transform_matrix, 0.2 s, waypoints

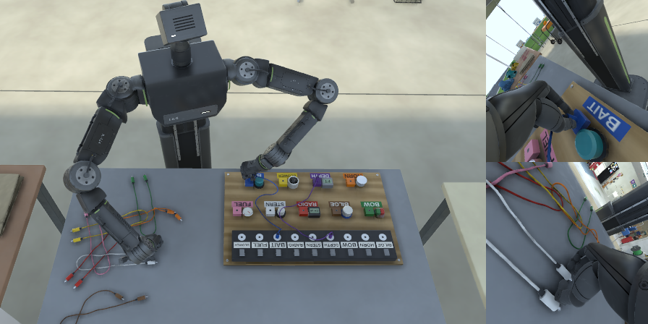R 432 -237 0, 13 16 -98, -98 17 -10, 13, tips 14 22 91, 14 57 91, 6 36 62, -8 34 55, -18 33 50. L 246 187 52, 4 -2 -100, 50 87 0, 2, tips 9 -26 106, 14 -44 106, 5 -38 52, -8 -36 47, -19 -35 43. Base. Camera 1162 -169 1436, -57 21 -79, 31 95 3
right matrix: -0.153 -0.980 0.129 0.432 -0.972 0.172 0.159 -0.237 -0.178 -0.101 -0.979 0.000; gripper: 0.013; thumb: 0.014 0.022 0.091; index: 0.014 0.057 0.091; middle: 0.006 0.036 0.062; ring: -0.008 0.034 0.055; little: -0.018 0.033 0.050
left matrix: -0.865 0.499 0.042 0.246 0.499 0.867 -0.022 0.187 -0.047 0.002 -0.999 0.052; gripper: 0.002; thumb: 0.009 -0.026 0.106; index: 0.014 -0.044 0.106; middle: 0.005 -0.038 0.052; ring: -0.008 -0.036 0.047; little: -0.019 -0.035 0.043
base: 0.000 0.000 0.000

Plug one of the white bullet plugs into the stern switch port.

right matrix: -0.151 -0.980 0.133 0.432 -0.972 0.171 0.159 -0.237 -0.179 -0.105 -0.978 -0.003; gripper: 0.007; thumb: 0.014 0.027 0.091; index: 0.014 0.053 0.092; middle: 0.006 0.036 0.061
left matrix: -0.865 0.499 0.041 0.247 0.499 0.866 -0.023 0.186 -0.047 0.001 -0.999 0.052; gripper: 0.000; thumb: 0.013 -0.038 0.102; index: 0.015 -0.037 0.103; middle: 0.005 -0.037 0.055; ring: -0.008 -0.036 0.048; little: -0.018 -0.034 0.044
